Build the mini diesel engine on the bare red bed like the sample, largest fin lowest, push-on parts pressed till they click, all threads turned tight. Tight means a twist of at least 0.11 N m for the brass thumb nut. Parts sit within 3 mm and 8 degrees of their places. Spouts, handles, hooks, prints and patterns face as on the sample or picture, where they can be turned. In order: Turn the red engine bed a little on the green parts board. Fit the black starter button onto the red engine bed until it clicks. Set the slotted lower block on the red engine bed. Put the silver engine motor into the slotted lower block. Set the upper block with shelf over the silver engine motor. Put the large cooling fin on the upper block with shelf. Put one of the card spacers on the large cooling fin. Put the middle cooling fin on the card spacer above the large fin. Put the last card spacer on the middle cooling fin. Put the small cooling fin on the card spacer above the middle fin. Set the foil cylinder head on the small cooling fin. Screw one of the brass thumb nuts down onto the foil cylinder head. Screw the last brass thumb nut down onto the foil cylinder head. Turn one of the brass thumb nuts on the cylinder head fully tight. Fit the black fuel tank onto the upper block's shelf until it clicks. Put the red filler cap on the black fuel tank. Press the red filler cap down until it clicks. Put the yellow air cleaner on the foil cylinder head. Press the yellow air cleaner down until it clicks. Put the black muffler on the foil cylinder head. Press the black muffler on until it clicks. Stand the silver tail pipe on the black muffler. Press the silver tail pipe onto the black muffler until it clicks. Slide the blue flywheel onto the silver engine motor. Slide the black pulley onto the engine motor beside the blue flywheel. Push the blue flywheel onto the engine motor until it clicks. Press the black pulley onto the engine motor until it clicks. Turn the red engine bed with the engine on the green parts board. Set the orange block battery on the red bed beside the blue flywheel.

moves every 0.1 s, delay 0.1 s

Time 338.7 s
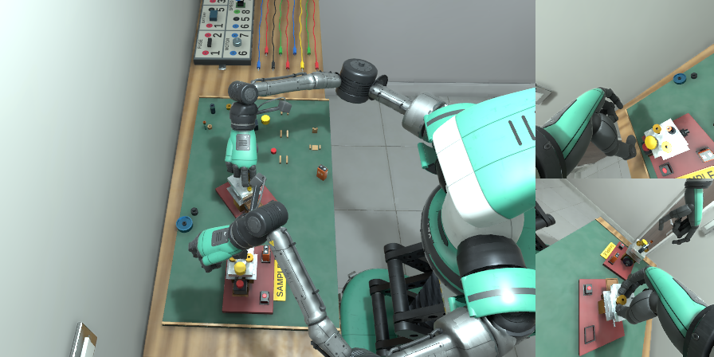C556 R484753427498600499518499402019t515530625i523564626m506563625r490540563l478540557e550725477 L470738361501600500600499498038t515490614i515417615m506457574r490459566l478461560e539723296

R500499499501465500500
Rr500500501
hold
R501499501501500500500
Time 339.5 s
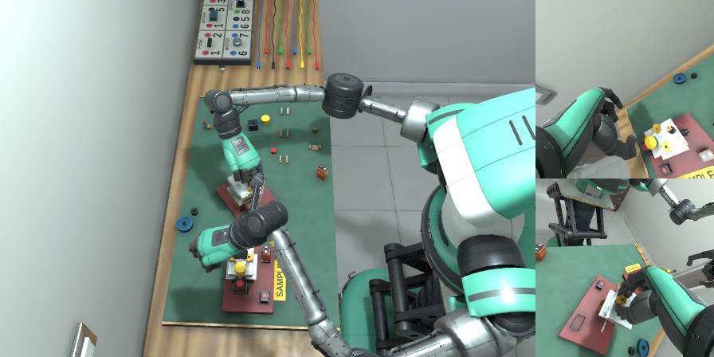C556 R484753427498600499556500417017t515530625i524562626m506563626r490540566l478539559e545723468 L470738361501600500600499498038t515490614i515417615m506457574r490459566l478461560e539723296

R501500500500501500500t500504499i500498499m500498499
R501500500500502500500t501513496i499495498m500496498r500500498l501500499
R500500500500503500500t502521493i498492496m500493496r500500497l501500497
R500500500500508500500
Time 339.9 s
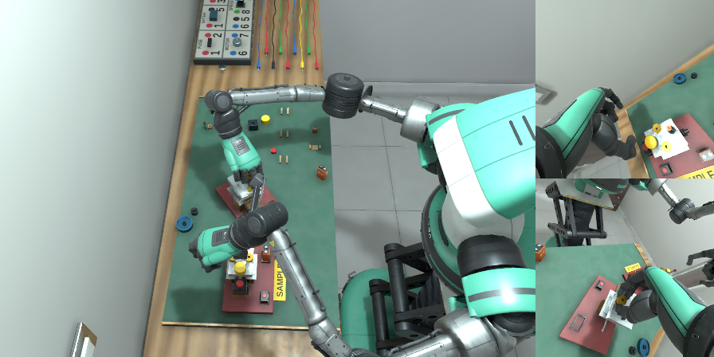C556 R484753427498600499554500416013t515532624i524559625m506559625r490540565l479539559e545723469 L470738361501600500600499498038t515490614i515417615m506457574r490459566l478461560e539723296

R501500500500525500500t502515495i499493497m500495498r500500497l501500497e515502525
R501499500500544500500i499493498r500500497
R501499500499555500500l500500498
R501499500499558501500t503516495i499492498m499494498r500500497l500500498
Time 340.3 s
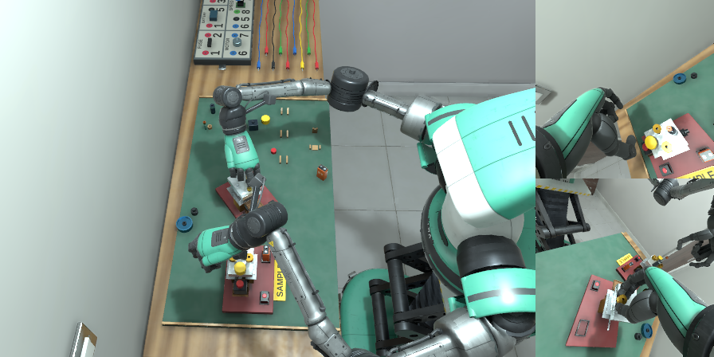C556 R484753427499600500514501401012t514533624i524559625m507560625r490540561l479540555e554725482 L470738361501600500600499498038t515490614i515417615m506457574r490459566l478461560e539723296

R501499500499558501500t503518494i498491497m499493497l500500498e536496536
R500499499499557501500t504520493i498490496m499491496r500501497l500501498
R500499499499556500500l500501498
R500499500500555500500m500492496
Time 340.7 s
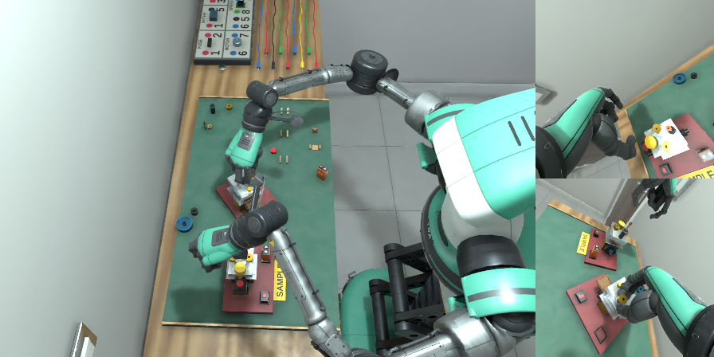C556 R484753428498600500438499421011t514533624i524559625m506559625r490541558l479540553e566723494 L470738361501600500600499498038t515490614i515417615m506457574r490459566l478461560e539723296

R500499500500556500500r499501499l500501499
R500499499500557501500
R500499499500558501500e482491486
R500499499500558500500r500501499l500501499
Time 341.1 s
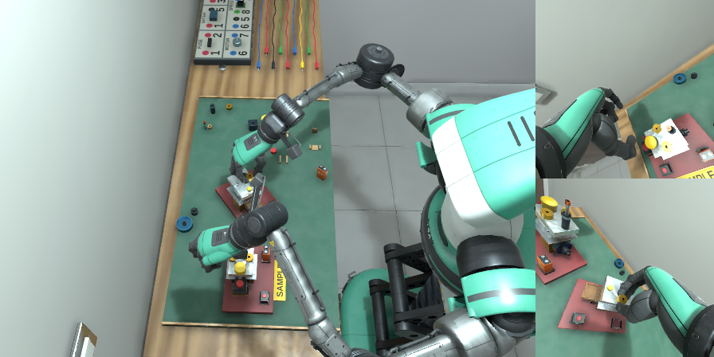C556 R484753427499600500401499488011t515533624i524559625m506559624r490542557l478541552e564721492 L470738361501600500600499498038t515490614i515417615m506457574r490459566l478461560e539723296

R500499500501558500500
R500499500501555500500e466494465
R500499500501538500500
hold
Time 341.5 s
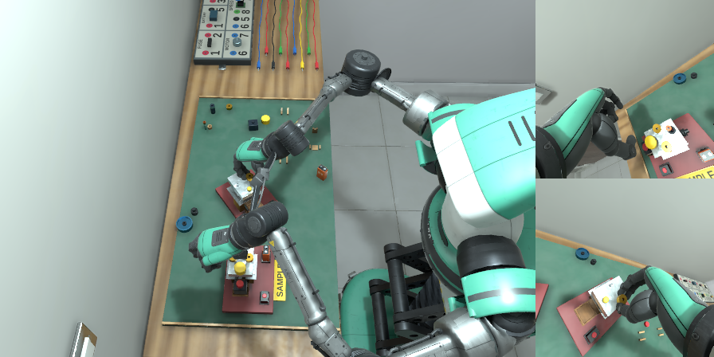C556 R484753427499600499420500561011t515533624i524559625m506560624r490542556l478542551e553718481 L470738361501600500600499498038t515490614i515417615m506457574r490459566l478461560e539723296

hold
Rt504517494i498491497m500493497r500501499
R500499500t503511497i499494499m500496499
R500499500500498500500t501504499i499498499m500498499r499500500
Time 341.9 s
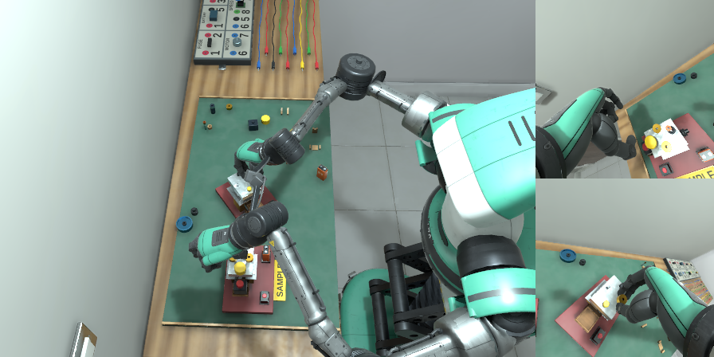C556 R484753427499600500425500566012t515533624i524560625m506560624r490543556l478542551e552718480 L470738361501600500600499498038t515490614i515417615m506457574r490459566l478461560e539723296

R500499500500493500500t499500500i500500499m499500500r500499501
R500499500500475500500t500499500i500501500m500501500
R500499500500457499500t500499500i500502500m500502500
R501500500500446500500e532504531
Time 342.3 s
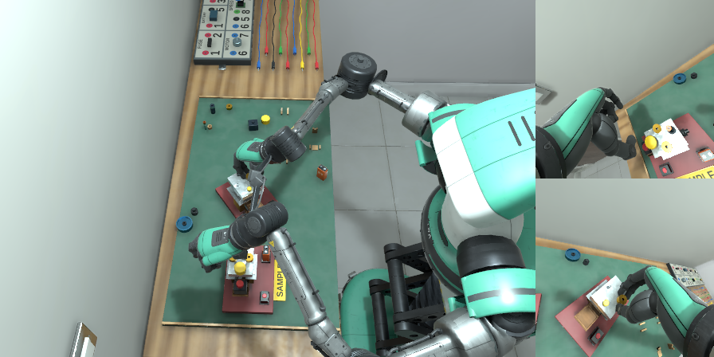C556 R484753427499600500412499547016t515531625i524561625m506561625r490542556l478542551e558719486 L470738361501600500600499498038t515490614i515417615m506457574r490459566l478461560e539723296

R501500501500443500500
R501500501500442500500
R500499500499442500500
R500499500499443500500
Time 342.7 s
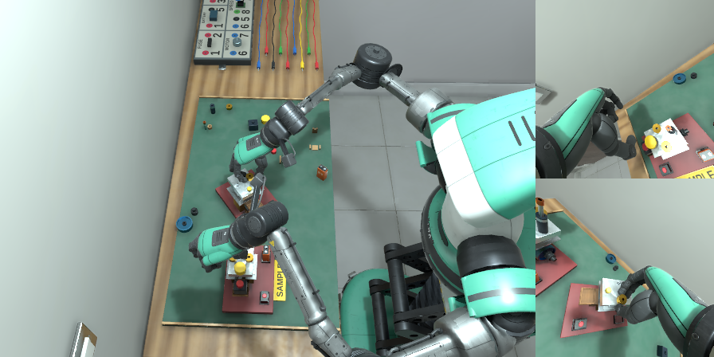C556 R484753428499600501405500469017t515531624i524563625m506562625r490542556l478542551e567722494 L470738361501600500600499498038t515490614i515417615m506457574r490459566l478461560e539723296

R499499500499445500500e495505496
R499500499499445500500
R500500499499443500500r500500501l500499501
R500501499500442500500
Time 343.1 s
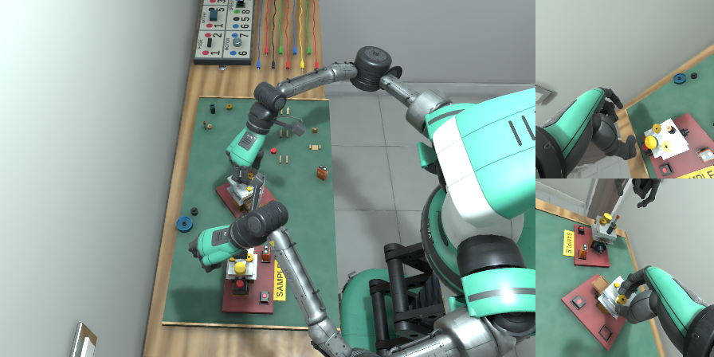C556 R484752428499600500454500411017t515530624i524563625m506562625r490542556l478542551e562724490 L470738361501600500600499498038t515490614i515417615m506457574r490459566l478461560e539723296

R500500499500442500500l500500501
R500500499500442500500e464494457
R501500499500444500500
R501499499501461500500t499500499
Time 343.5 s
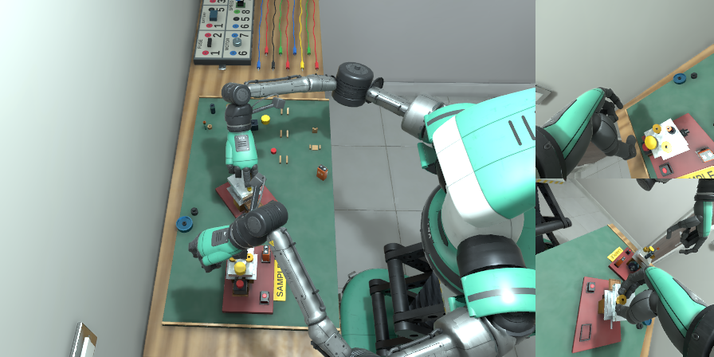C556 R484753427498600498533499406017t515530624i524563625m506562625r490542557l478542552e547723473 L470738361501600500600499498038t515490614i515417615m506457574r490459566l478461560e539723296

R501499499501482499500
hold
R501499501501499500500t500502499
hold
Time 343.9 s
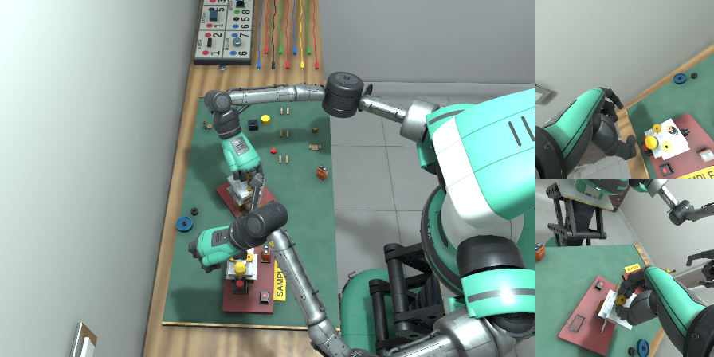C556 R484753427499600498556499417018t514529624i524563625m506562625r490542557l478542552e545722469 L470738361501600500600499498038t515490614i515417615m506457574r490459566l478461560e539723296

Rt501499500i500499500r500498507l501497506
Rt501498501i500496501m500496501r500498509l501497508
R501500500500501500500i500496500
Ri500496500m500496500
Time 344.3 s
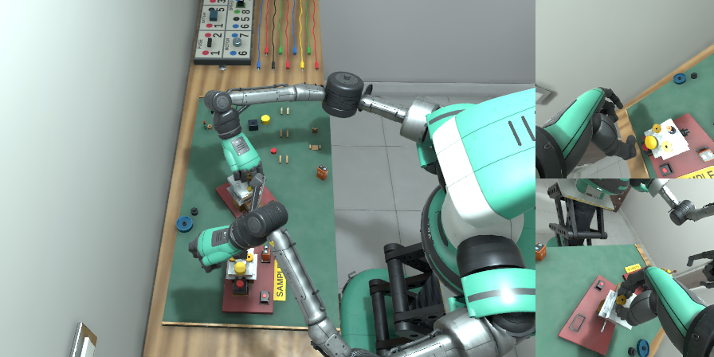C556 R484753427498600499556500417018t515528624i524561626m506560625r490540565l478539558e545722469 L470738361501600500600499498038t515490614i515417615m506457574r490459566l478461560e539723296

R500500501500502500500t501508499i499496499m500498499
R500500501500503500500t501516496i499493498m500495497r500500497l501501498
R500500501500506500500t502522493i498490496m500491495
R500500500500521500500i498489495r500500497l501500497
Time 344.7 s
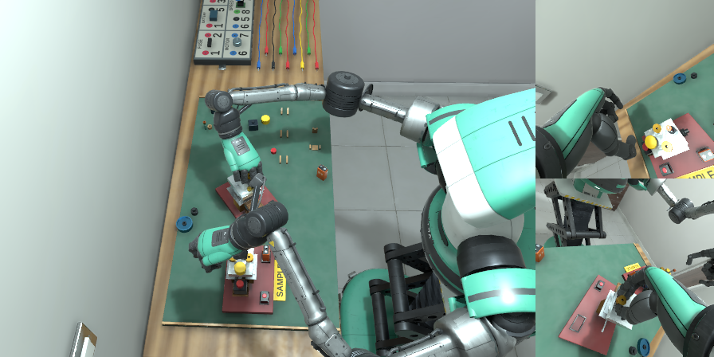C556 R484753427498600499553500415013t515531624i524558626m506558625r490540565l479539559e545723470 L470738361501600500600499498038t515490614i515417615m506457574r490459566l478461560e539723296

R500500500500541500500t503520493i497488495m499490495r500500497l500500497e525505537
R501499501500554500500m499491496r500500497
R501499501500557501500r500500497l500500498
R501499501499557501500i498488496r500500497l501501498
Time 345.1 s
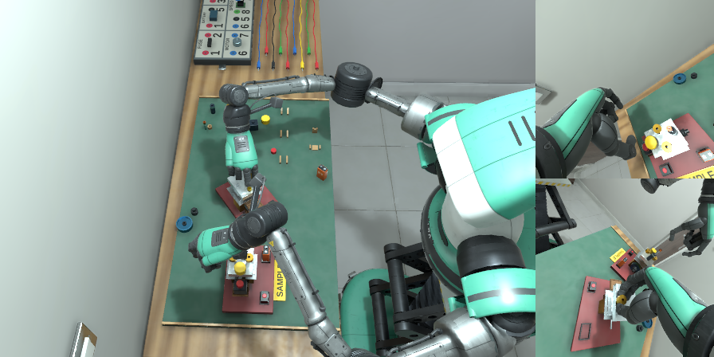C556 R484753427499600500498500400011t515532624i523558625m506558624r490540561l479540555e557725485 L470738361501600500600499498038t515490614i515417615m506457574r490459566l478461560e539723296

R501499500499557501500e534494530
R501499500499557500500r500501497l500501498
R501499500499556500500
R501499500500556500500
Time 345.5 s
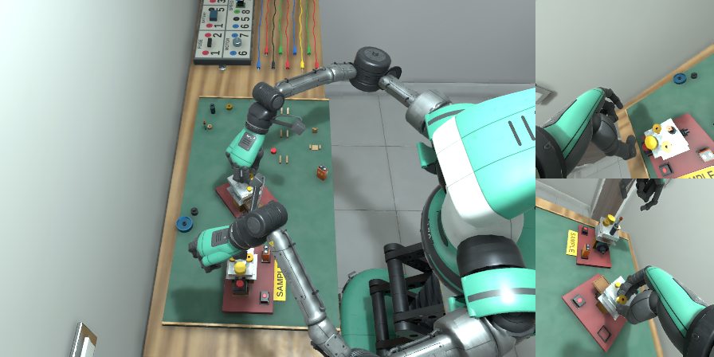C556 R484753428499600500427499432011t515532624i524558625m506558625r490540558l479541553e567722494 L470738361501600500600499498038t515490614i515417615m506457574r490459566l478461560e539723296

R501499500500556501500r499501499l500501498
R501499499501557501500e484491488
R501499499501558500500
R500499499501558500500t503519494r500502499
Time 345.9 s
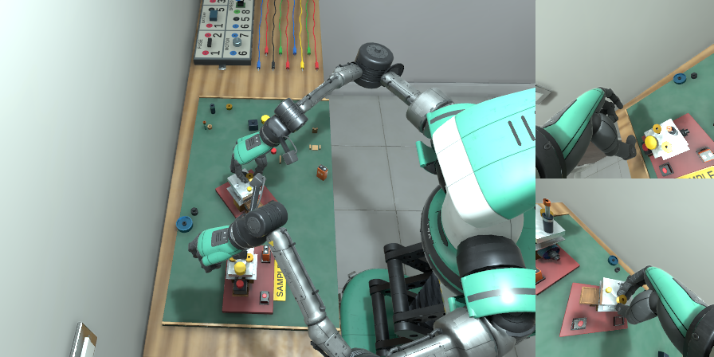C556 R484753427499600499400499504011t515532624i524558626m506558625r490541557l478542551e562719490 L470738361501600500600499498038t515490614i515417615m506457574r490459566l478461560e539723296

R500499500501557500500e466492466
R501499500501542500500
R501499500501520500500
hold
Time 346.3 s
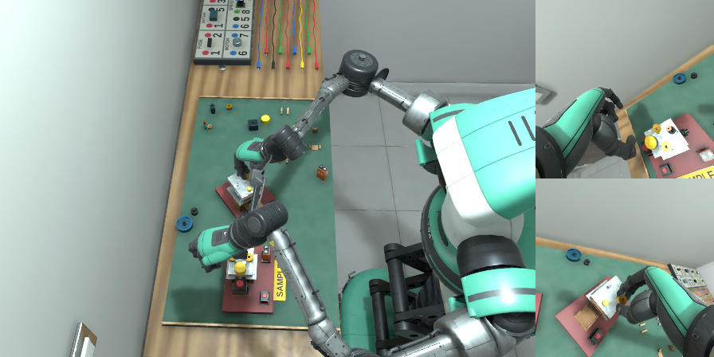C556 R484753427499600499424499565011t515532624i524558626m506558625r490543556l478542551e553717481 L470738361501600500600499498038t515490614i515417615m506457574r490459566l478461560e539723296

R501499500501501499500
hold
hold
hold
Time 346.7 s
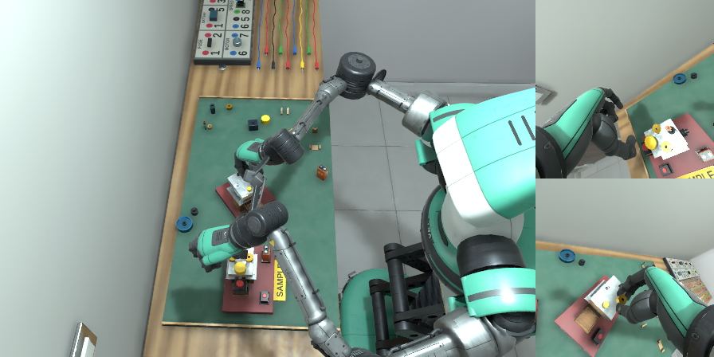C556 R484753427499600500425500567011t515532624i524558626m506558625r490543556l478542551e552717480 L470738361501600500600499498038t515490614i515417615m506457574r490459566l478461560e539723296

hold
R500499499500497500500t502513496i498492497m500494497
R500499499500491500500t501503499i499498499m500499499
R500499499500473500500t500499500i500501500m500501500
R500500500500455500500t500499500i500501500m500501500
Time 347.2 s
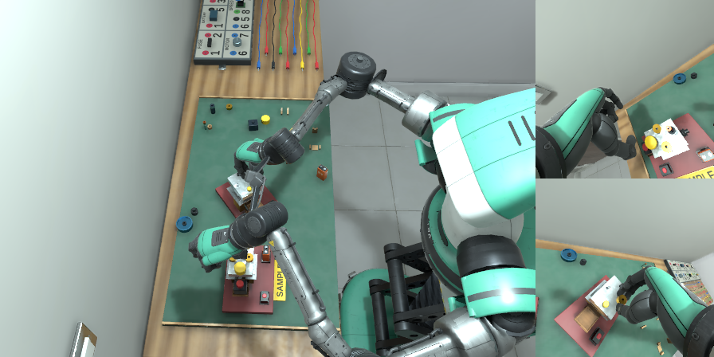C556 R484753427499600500419499559013t515531624i524559626m506559625r490543556l478542551e555718483 L470738361501600500600499498038t515490614i515417615m506457574r490459566l478461560e539723296

R501500500500445500500t500498500i500502500m500501500e533506532
R501499500500443500500t500498500i500502500m500502500
R501499500499443500500t500498500i500502500
R500499500499445500500t500499500m500501499
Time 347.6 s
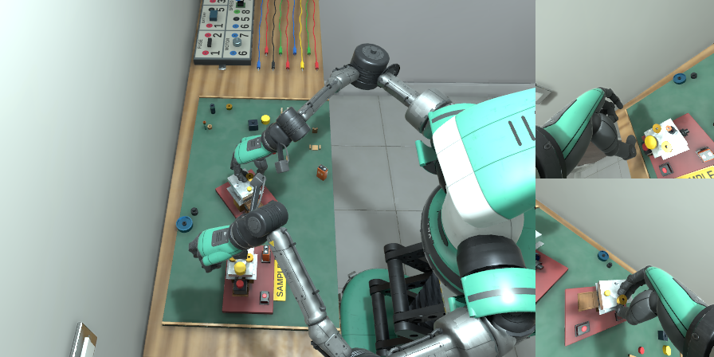C556 R484753427499600501401499487018t515529624i524562626m506562625r490543556l478542551e566720493 L470738361501600500600499498038t515490614i515417615m506457574r490459566l478461560e539723296

R500499501499446500500t500501500
R499500501499445500500e493505495
R499500500500444500500
R500500500500443500500i500502500m500501501r500499502l500499501
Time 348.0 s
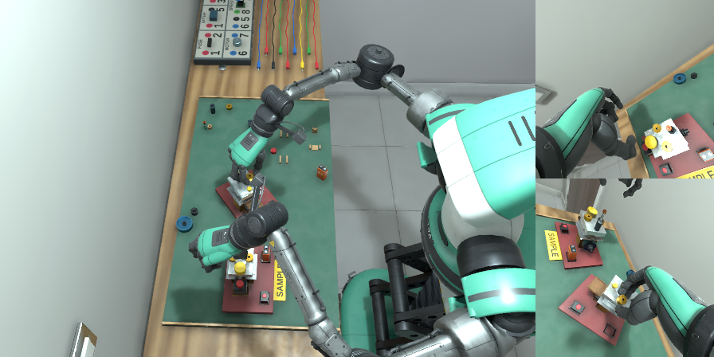C556 R484753428499600500438500422018t515529624i524563626m506562624r490543556l478542551e564723492 L470738361501600500600499498038t515490614i515417615m506457574r490459566l478461560e539723296

R500500499500443500500r500498506l501498505
R500500499500442500500r500499504l500499505e466501464
R500500499500442500500i499500500r500499503l501498505
R501500499500444500500r500500502l500500502
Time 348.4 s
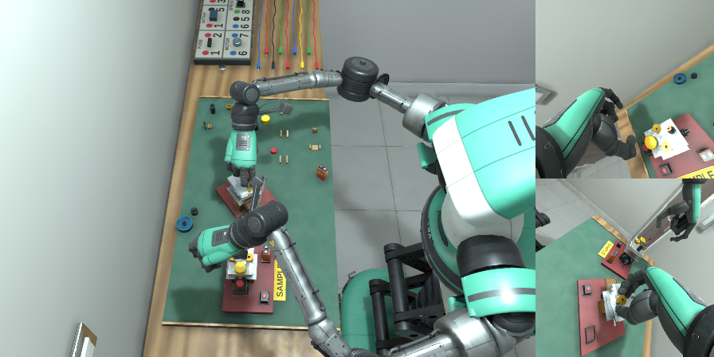C556 R484753427498600499514500401020t515529624i524564626m506563625r490541560l478540555e551724478 L470738361501600500600499498038t515490614i515417615m506457574r490459566l478461560e539723296

R501499499500461500500l500500502
R501499500501482500500r500500502l500500502
Rr500500502
Rt501501500r500500502
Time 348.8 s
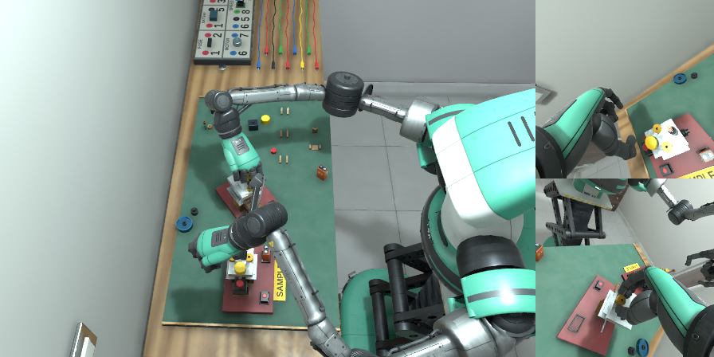C556 R484753427498600498556499417020t515529624i523564626m506563625r490541563l478539558e545723469 L470738361501600500600499498038t515490614i515417615m506457574r490459566l478461560e539723296

Rt501502500i500497500m501498500r500499503l501500501
Rt500505500i500494500m501495500
Rt500502500i500494500m500495500
R500500500500501500500t500503499i500498499m500499499
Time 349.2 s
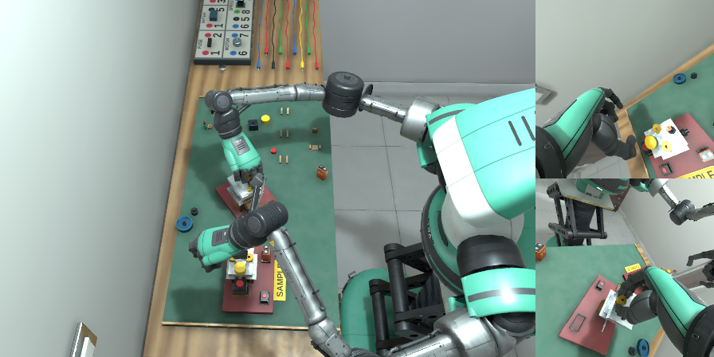C556 R484753427498600499556500417015t515530625i523560626m507560626r490540566l479539559e545722469 L470738361501600500600499498038t515490614i515417615m506457574r490459566l478461560e539723296

R500500500500502500500t501510497i499496498m499498498r500500498l500500499
R500500500500503500500t502518494i499493497m499494497r500500497l500500497
R501500500500505500500t502521492i498491496m499492496e502497506
R501500500500521500500t502520493r500500497l501500497
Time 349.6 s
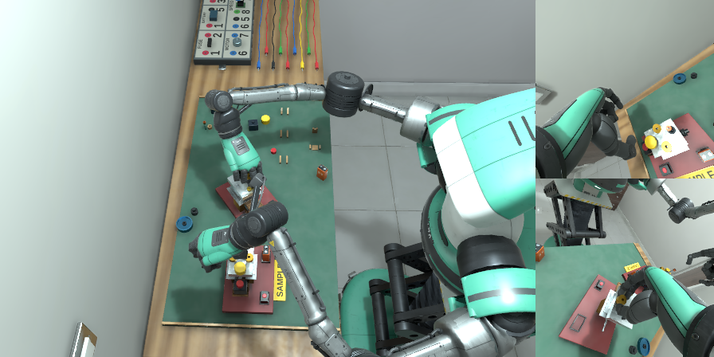C556 R484753427498600499553500415012t515532624i524559625m506559624r490540564l479539557e545722470 L470738361501600500600499498038t515490614i515417615m506457574r490459566l478461560e539723296

R501499500500541500500t503520493i498490496m500493497r500500497
R501499500500554500500l501501498
R501499500499557500500r500500497l500500498e537501542
R501499500499558501500l500500498
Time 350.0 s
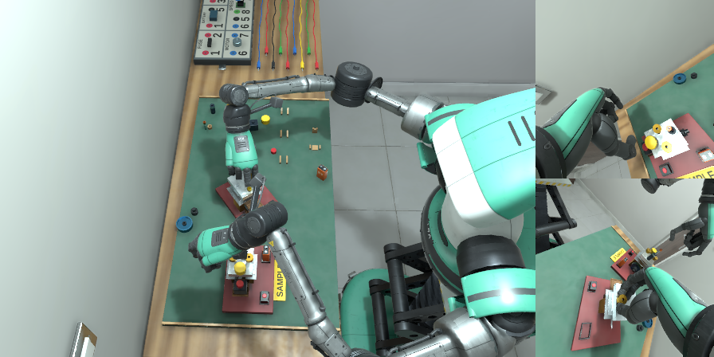C556 R484753428499600500498500400011t514533624i523560625m505558624r490540561l479540555e557724486 L470738361501600500600499498038t515490614i515417615m506457574r490459566l478461560e539723296

R501499499499557501500
R501499499499556501500r500501498l500501498
R500499499500555500500
R500499499500556500500e504490503
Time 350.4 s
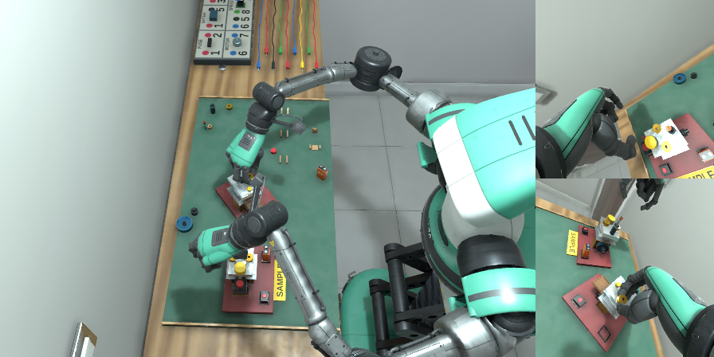C556 R484753428498600500427499432011t514533624i524560625m505559624r490540558l479540552e568722494 L470738361501600500600499498038t515490614i515417615m506457574r490459566l478461560e539723296

R500499499500557500500r499501499l500501499
R500499499500558501500
R500499499501558501500e475491480
R500499499501558500500i498489497m500492497r500501499
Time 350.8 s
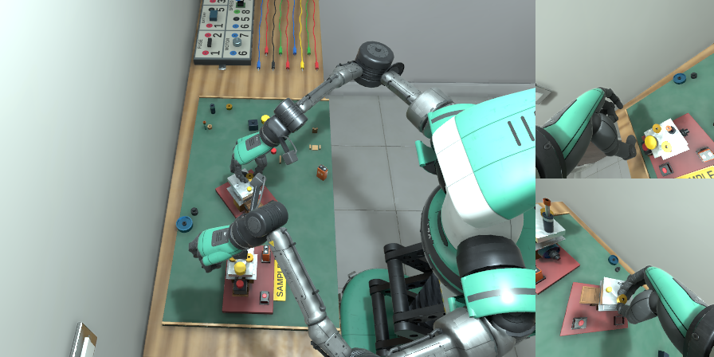C556 R484753427499600499400499504011t514533623i524560625m505559624r490541557l478541551e563718490 L470738361501600500600499498038t515490614i515417615m506457574r490459566l478461560e539723296

R499499499501557500500
R499499500501542500500e474494471
R500499500502520500500
hold
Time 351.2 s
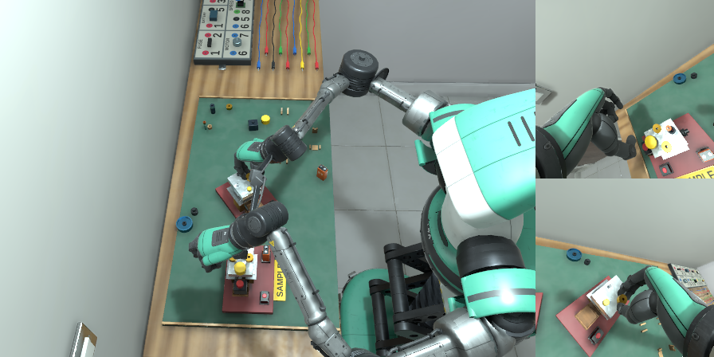C556 R484753427499600499424500565011t513533624i524559626m505559625r490542556l478541551e553716481 L470738361501600500600499498038t515490614i515417615m506457574r490459566l478461560e539723296

hold
R500499500500497499500t504517495m500493497r500501499
R500499500500491500500t501508498i499495499m500497499r500501500
R500499500500473500500t499500500i500501500m500501500r500499500
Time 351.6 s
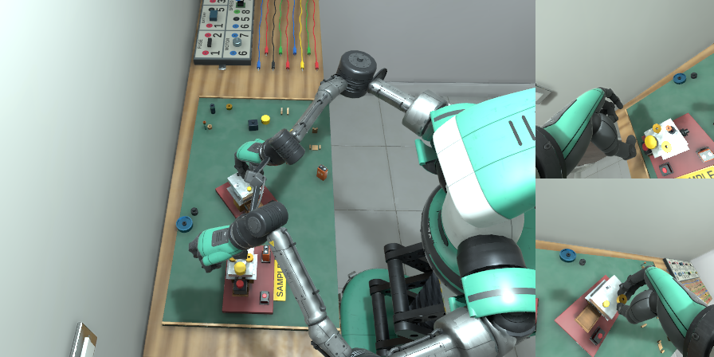C556 R484753427499600500423500564011t514533624i524560626m505559625r490542556l478541551e554716481 L470738361501600500600499498038t515490614i515417615m506457574r490459566l478461560e539723296

R500499500500455500500t499499500r500499500
R500500500500445500500t500499500i500502500m500502500
R500500500500443500500t500499500i500502500m500502500e529505525
R500499500500444500500
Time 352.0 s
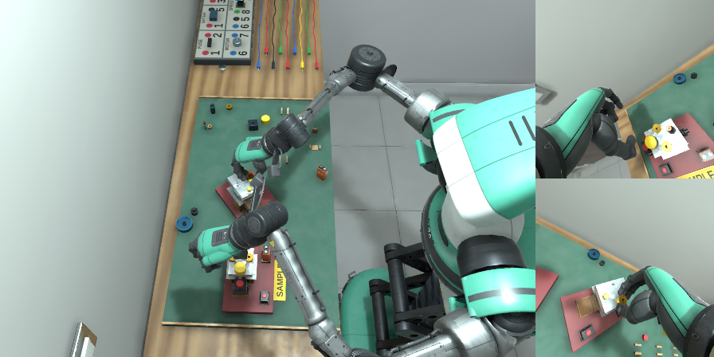C556 R484753427499600500400499507016t514531624i524562626m505561625r490541556l478541551e564719492 L470738361501600500600499498038t515490614i515417615m506457574r490459566l478461560e539723296

R500499501500445500500t500499499
R500499501499446500500
R499500500499446500500
R499500500499445500500i500502500r500500502l500499501
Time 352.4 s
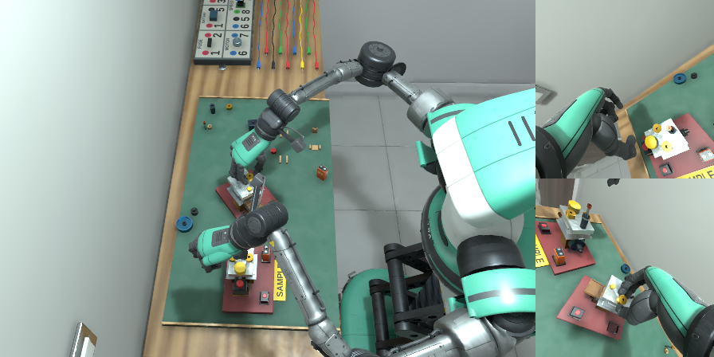C556 R484752428498600501424499435018t514530623i524563626m505562625r490541556l478541551e567722494 L470738361501600500600499498038t515490614i515417615m506457574r490459566l478461560e539723296

R500500499500443500500t501500501i500501500m501501500r500501504l500499503e474506479
R500500499500442500500l500499503
R500500499500442500500r500499503
R500500500500442500500r500500502l501499505e464495457
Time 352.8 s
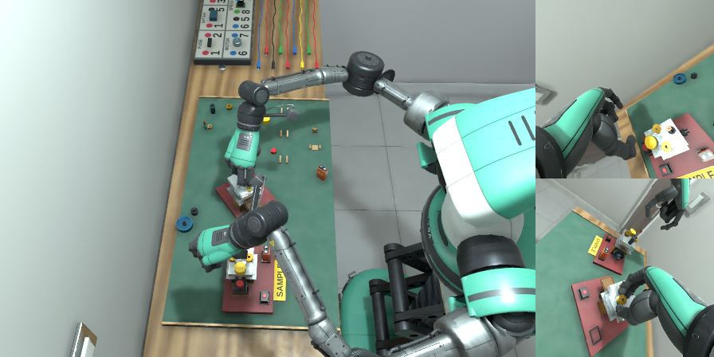C556 R484753427498600500493499400019t515529624i524564626m506563625r490542560l478540554e555724483 L470738361501600500600499498038t515490614i515417615m506457574r490459566l478461560e539723296

R501500499501444500500r500500502l501499504
R501499499501461500500r500500502l501499502
R501499499501482499500r500500502l500500501
Rr500499501
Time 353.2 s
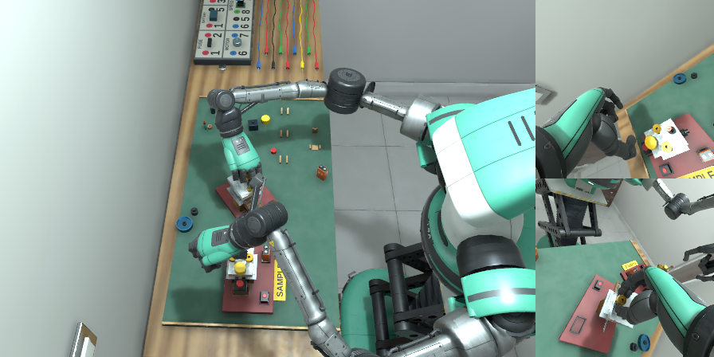C556 R484753427498600498555499416020t515529624i524564626m506563625r490541562l479539557e545722469 L470738361501600500600499498038t515490614i515417615m506457574r490459566l478461560e539723296

Rr500499501
Ri500496499m500499500r500499503l500500502
Ri500493499m500495500
R500500500
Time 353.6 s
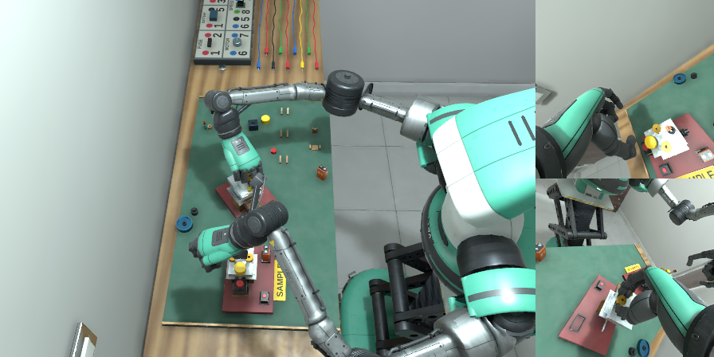C556 R484753427499600499556500417018t515529624i524562625m506563625r490540565l478539559e545721469 L470738361501600500600499498038t515490614i515417615m506457574r490459566l478461560e539723296

R500500500500501500500m500495500
R501500501500502500500t501508498i499498499m500499499r500500499l501500499
R500500501500503500500t501515496i499495498m500497497r500500497l501500497
R500500501500505500500t502520494i498493497m500494496
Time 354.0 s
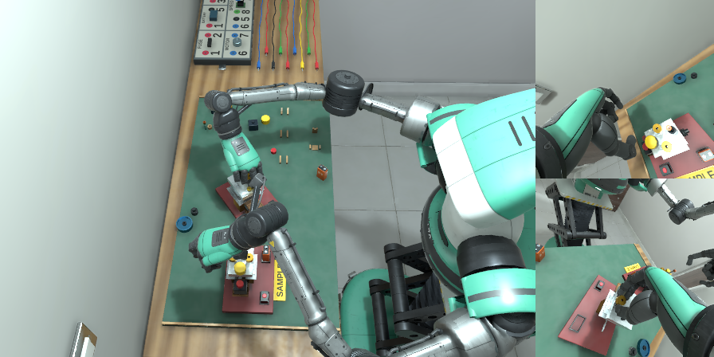C556 R484753427499600499554500416014t515530624i524559625m506559625r490540565l479539559e545722469 L470738361501600500600499498038t515490614i515417615m506457574r490459566l478461560e539723296

R500500500500521501500t503519494i498492497r500500497l501500497
R501500500500541501500t503519494i498490497m499492497r500500497l501500497e526505539
R501499500500554500500
R501499500499557500500t503520493i498489496r500500497l500500498
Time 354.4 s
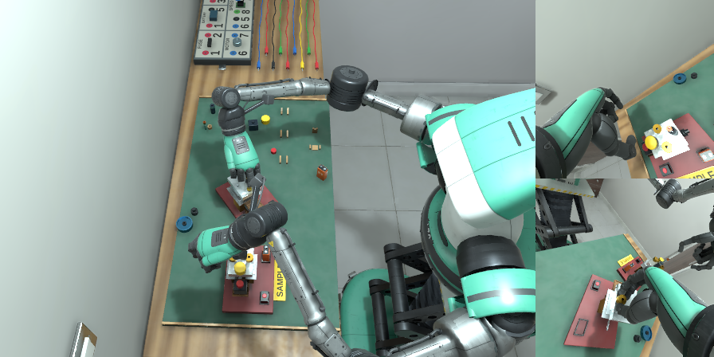C556 R484753427498600500518500402011t514533624i524559625m506559624r491540561l480539555e554723482 L470738361501600500600499498038t515490614i515417615m506457574r490459566l478461560e539723296

R500499500499558500500t504522492i498488495m500490496r500500497l500500498
R500499500499557501500t504525490i497487494m500489495l500500498e533493529
R501499500499556501500t505526490i497486495r499501498l500501498
R501499499499555501500
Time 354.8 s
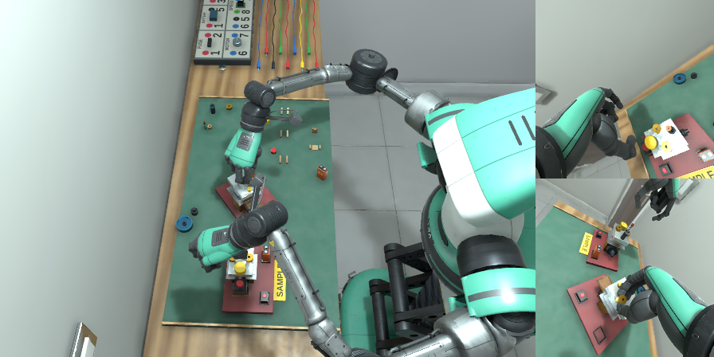C556 R484753428498600500442499419010t514533624i524559625m506558624r491540558l479539553e566721494 L470738361501600500600499498038t515490614i515417615m506457574r490459566l478461560e539723296

R501499499499555500500r499501499
R501499499500555500500
R500500499500556500500i497485494r500501499l500501499e484490488
R500500499500557500500
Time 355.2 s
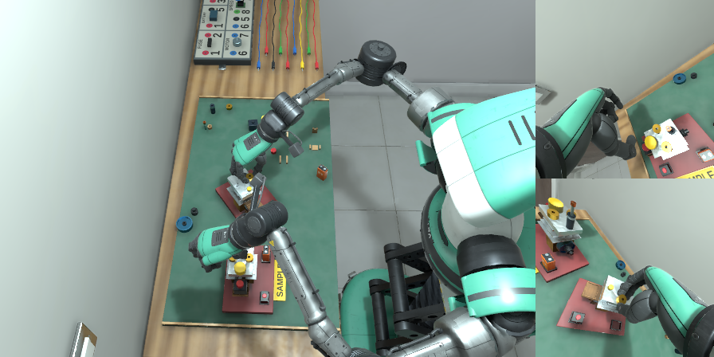C556 R484753428498600500402498482010t514533624i524559626m506558625r490541557l479540552e566718493 L470738361501600500600499498038t515490614i515417615m506457574r490459566l478461560e539723296

R500499499500558499500
R500499499501558499500r500501499e464491464
R500499499501544499500
R500499499502522500500
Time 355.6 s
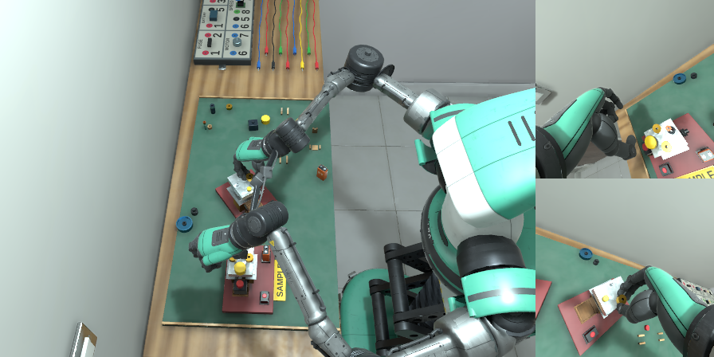C556 R484753427499600499418500557010t513533624i524559625m506558625r490542556l478541551e554715482 L470738361501600500600499498038t515490614i515417615m506457574r490459566l478461560e539723296

R500499500501507499500
R500499500
Rt507524490i497486494r500501500l500501500
R500499500500498500500t503512497i498493498m500495498
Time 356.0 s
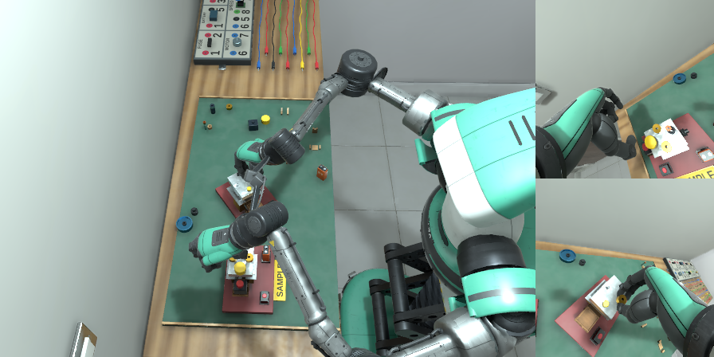C556 R484753427499600500425500566010t513533624i524559625m506558625r490542556l478541551e553715480 L470738361501600500600499498038t515490614i515417615m506457574r490459566l478461560e539723296

R500499500500495500500t499500500i500501500m500501500r500499500l500499500
R500499500500481500500t499499500r500499500l500499500
R500500499500462499500t500499500i500502500m500502500
R501500500500448500500t500499500i500502500m500502500e530506530
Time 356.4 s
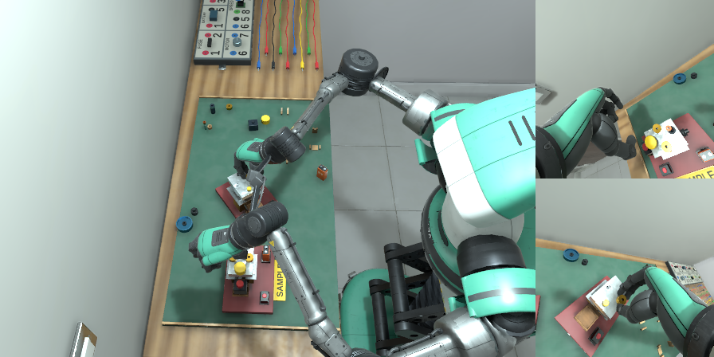C556 R484753427499600500414499551015t513531624i524560626m506560625r490542556l478541551e557716485 L470738361501600500600499498038t515490614i515417615m506457574r490459566l478461560e539723296

R501500501500443500500t500498500i500503500m500502500
R501499501500443500500t500498499
R500499500500444500500t500499500
R500500500499445501500t501500500i500501500r500498502l501498502e510505507
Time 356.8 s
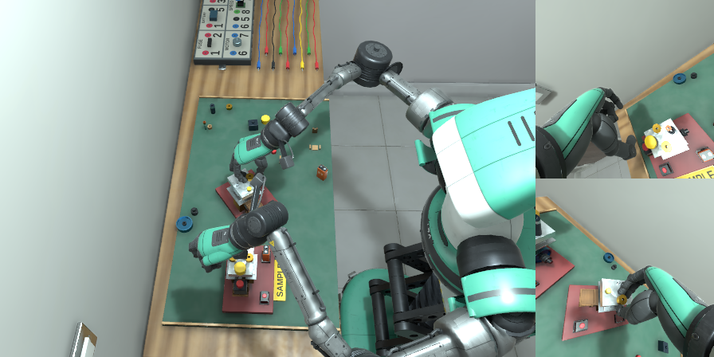C556 R484753427499600501403500476019t513529624i524563626m506563625r490542556l478541551e567720494 L470738361501600500600499498038t515490614i515417615m506457574r490459566l478461560e539723296

R499500500499445500500m500501500r500498503l501498503
R499499500499445500500r500499506l501499505
R500500500499444500500t501501500
R500500500500443500500r500499503l500500502
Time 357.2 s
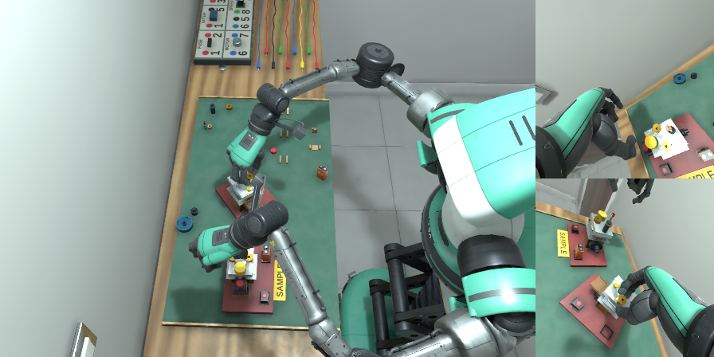C556 R484753427498600500448499415020t514529624i524564626m506564625r490540561l479539555e563722491 L470738361501600500600499498038t515490614i515417615m506457574r490459566l478461560e539723296

R500500499500442500500r500500502l500500502e466502467
R500500499500442500500r500500502
R500499499500442500500r500500502
R501500499501453500500r500500502l500500502
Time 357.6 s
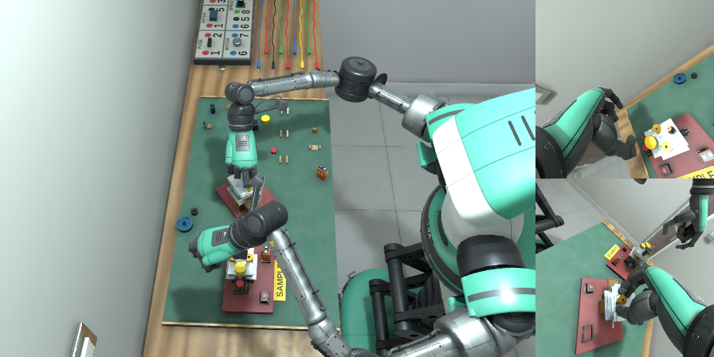C556 R484753427498600499526499403019t515530624i524564626m506564625r490540564l478539557e549723475 L470738361501600500600499498038t515490614i515417615m506457574r490459566l478461560e539723296

R501499499501474500500
hold
hold
hold
